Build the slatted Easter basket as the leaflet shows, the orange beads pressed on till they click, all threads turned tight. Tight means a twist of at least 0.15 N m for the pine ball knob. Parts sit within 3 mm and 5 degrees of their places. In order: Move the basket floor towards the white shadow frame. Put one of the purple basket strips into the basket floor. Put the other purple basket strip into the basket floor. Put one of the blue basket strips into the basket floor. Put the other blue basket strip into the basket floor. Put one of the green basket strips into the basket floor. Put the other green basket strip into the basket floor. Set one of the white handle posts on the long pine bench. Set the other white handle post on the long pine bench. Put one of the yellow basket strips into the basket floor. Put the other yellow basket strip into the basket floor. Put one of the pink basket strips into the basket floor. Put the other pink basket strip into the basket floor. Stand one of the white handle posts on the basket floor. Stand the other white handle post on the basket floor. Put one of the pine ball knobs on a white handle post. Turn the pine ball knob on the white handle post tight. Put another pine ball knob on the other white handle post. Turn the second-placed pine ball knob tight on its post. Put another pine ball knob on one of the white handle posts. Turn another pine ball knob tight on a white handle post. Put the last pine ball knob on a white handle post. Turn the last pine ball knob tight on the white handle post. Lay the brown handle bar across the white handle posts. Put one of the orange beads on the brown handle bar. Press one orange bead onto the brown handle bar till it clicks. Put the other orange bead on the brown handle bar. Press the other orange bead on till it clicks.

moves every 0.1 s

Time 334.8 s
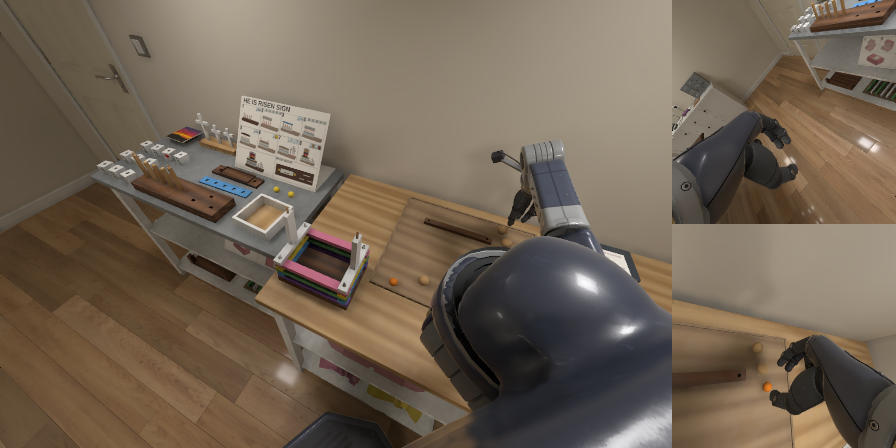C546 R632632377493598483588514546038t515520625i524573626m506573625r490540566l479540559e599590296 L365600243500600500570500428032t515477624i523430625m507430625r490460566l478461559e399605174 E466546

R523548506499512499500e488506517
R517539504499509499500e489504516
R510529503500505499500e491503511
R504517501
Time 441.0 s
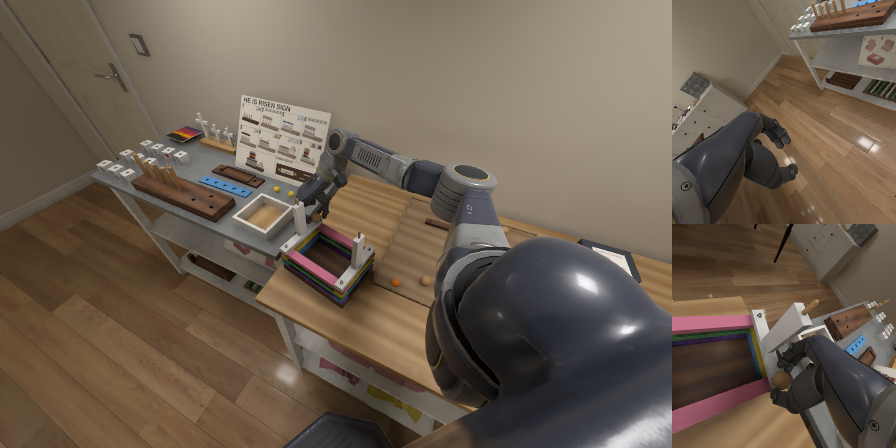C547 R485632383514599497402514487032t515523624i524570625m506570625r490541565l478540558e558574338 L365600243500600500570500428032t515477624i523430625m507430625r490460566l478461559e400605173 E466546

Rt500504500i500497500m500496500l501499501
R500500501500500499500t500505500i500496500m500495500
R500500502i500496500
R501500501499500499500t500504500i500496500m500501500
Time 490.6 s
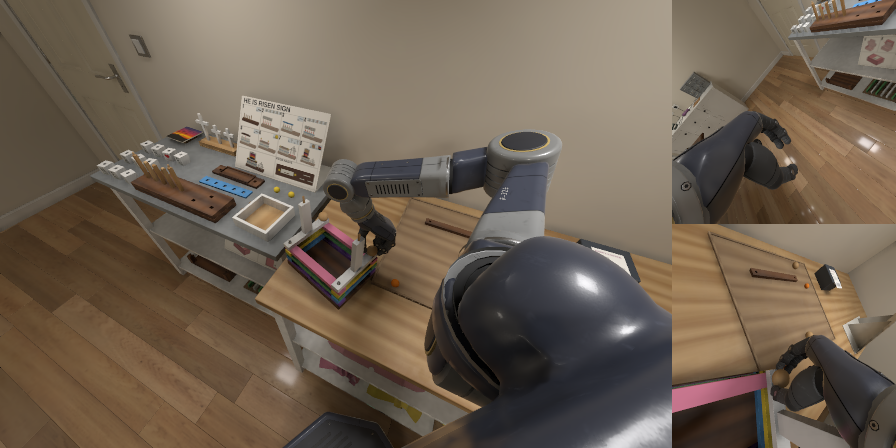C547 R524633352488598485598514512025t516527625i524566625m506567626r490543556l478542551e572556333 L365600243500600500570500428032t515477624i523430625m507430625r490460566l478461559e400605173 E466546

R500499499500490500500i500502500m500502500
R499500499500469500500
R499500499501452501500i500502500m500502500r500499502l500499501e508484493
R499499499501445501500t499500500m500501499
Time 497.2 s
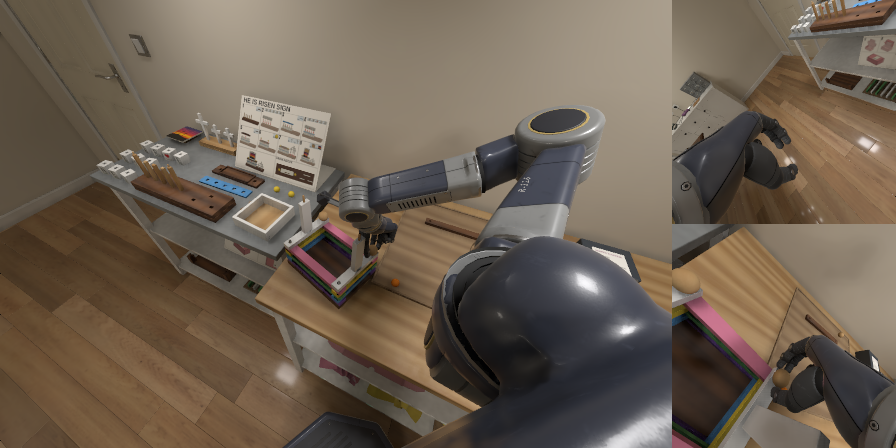C547 R523632352504598481549514586030t515525624i524569625m506569625r490540562l478539556e577546329 L365600243500600500570500428032t515477624i523430625m507430625r490460566l478461559e400605173 E466546

R500500497500446500500r500501503l501499503e532497475
R500500497500446500500r500500502
R500500497500446501500r500500502
R501499498500451501500l500500501e527496468
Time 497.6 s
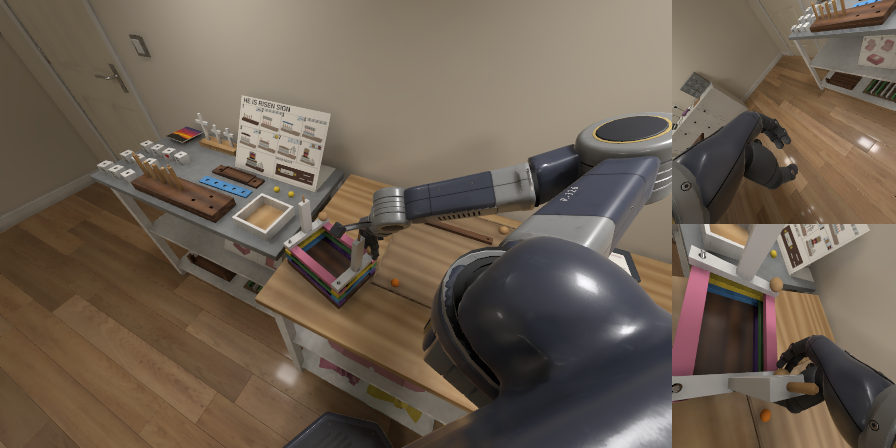C546 R523633352516598488479515597030t515524624i524569625m506569625r490541565l479539558e590543317 L365600243500600500570500428032t515477624i523430625m507430625r490460566l478461559e400605173 E466546

R501499498500458501500l500500501
R500500498500462501500l500500501e513495481
R501500498499467501500e509497486
R502500499497471502500r500499500e507502490
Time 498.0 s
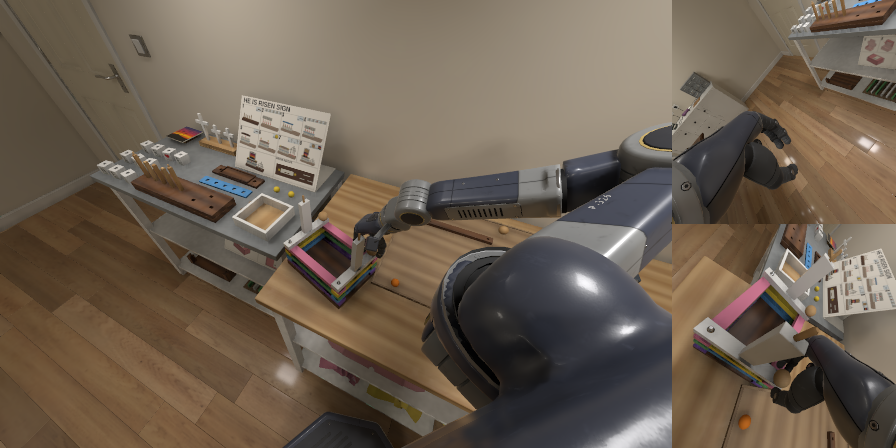C546 R524633351519598498426516565030t515524624i524569625m506569625r490541566l479539559e596541308 L365600243500600500570500428032t515477624i523430625m507430625r490460566l478461559e400605173 E466546

R502499500497472502500
R502499500497472502500e508519495
R501500500494470502500e510542498
R501500500491467502500e505553504
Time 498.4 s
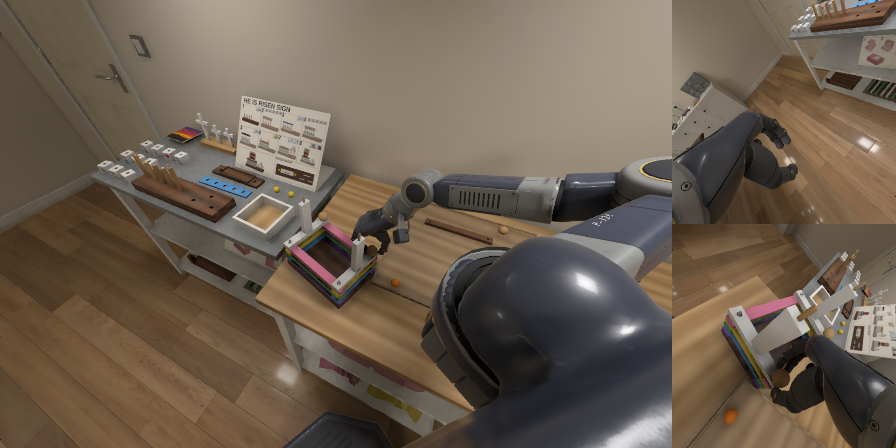C546 R524633352516599498405516526031t515524624i524570625m506569625r490540566l479539559e600550306 L365600243500600500570500428032t515477624i523430625m507430625r490460566l478461559e400605174 E466546

R501500500490467503500
R500500499493478502500i500497500
R500499497497491500500
Ri500495499
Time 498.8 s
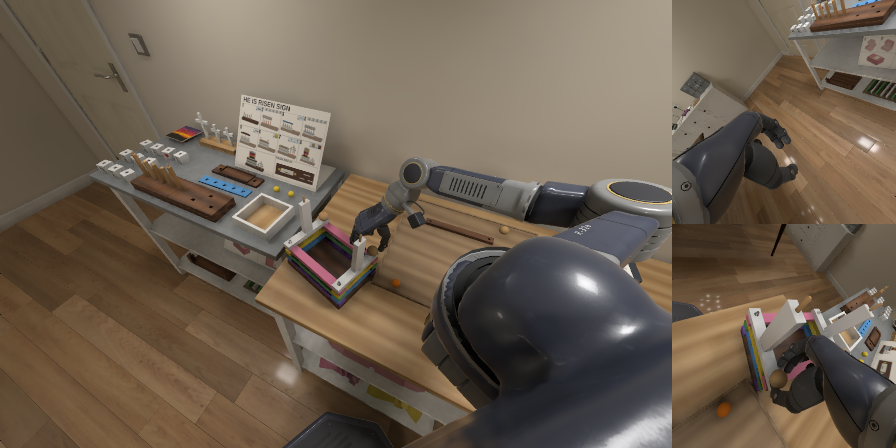C547 R524632352515599494401514499032t515524624i523572626m506569625r490540566l479539559e599561308 L365600243500600500570500428032t515477624i523430625m507430625r490460566l478461559e400604173 E466546

Rt500501500i500494499
hold
R501500500500500500500i501500500
Ri500502500
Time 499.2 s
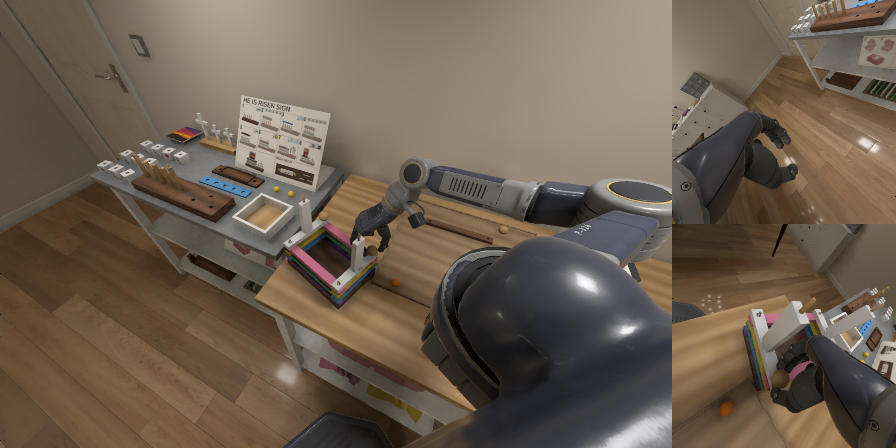C546 R524632352515599494401515499029t515525624i524567625m506569625r490540566l479539559e598561309 L365600243500600500570500428032t515477624i523430625m507430625r490460566l478461559e399605174 E466546

Re498486503
Re495474506
Re494472506
Re492473506
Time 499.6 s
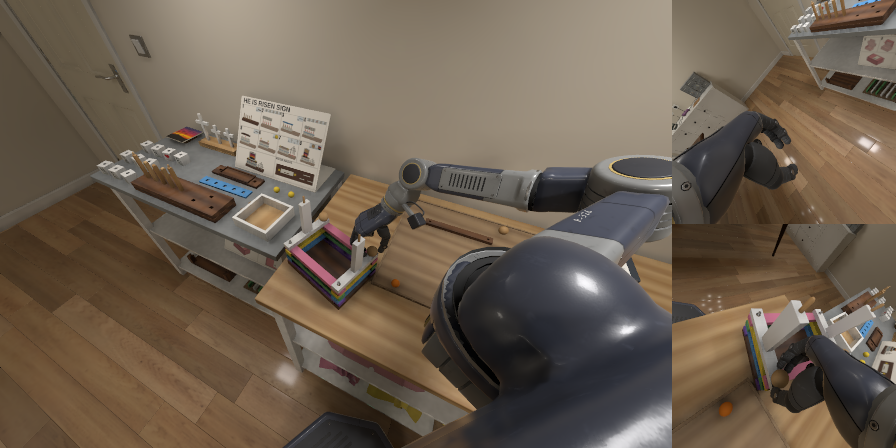C546 R524633352515599494401515499030t515525624i523569625m506569625r490540566l479539559e597553311 L365600243500600500570500428032t515477624i523430625m507430625r490460566l478461559e400605173 E466546

hold
Re497493502
hold
hold
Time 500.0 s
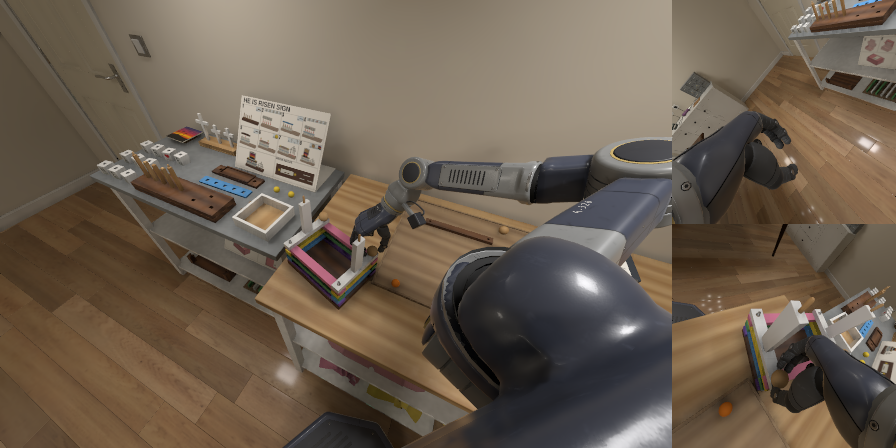C547 R524633352515599494401515499030t515525624i523569625m506569625r490540566l479539559e595548312 L365600243500600500570500428032t515477624i523430625m507430625r490460566l478461559e400605173 E466546

hold
hold
Re502507499
Re506518496
Re507525495
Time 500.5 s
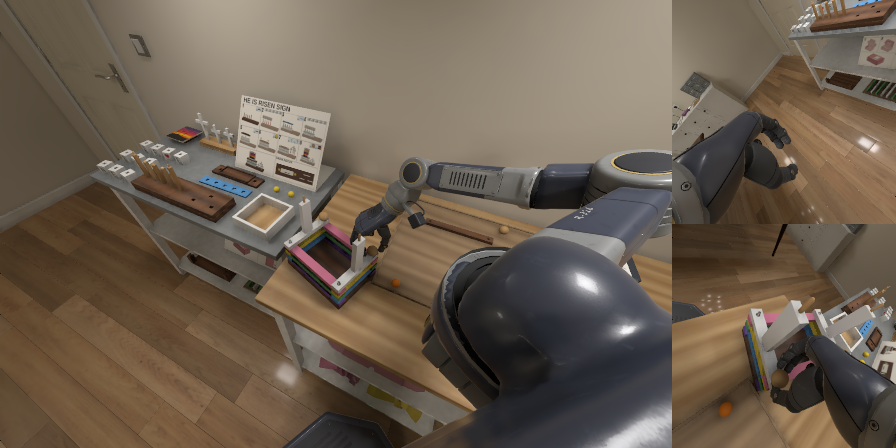C547 R524632352515599494401515499030t515525624i523569625m506569625r490540566l479539559e597551311 L365600243500600500570500428032t515477624i523430625m507430625r490460566l478461559e400605173 E466546

Re506529495
R501500498t500505500i500496500m500495500e505525495
R502499495e504516494
R502499495501499500500t500505500i500496500m500495500e503509495
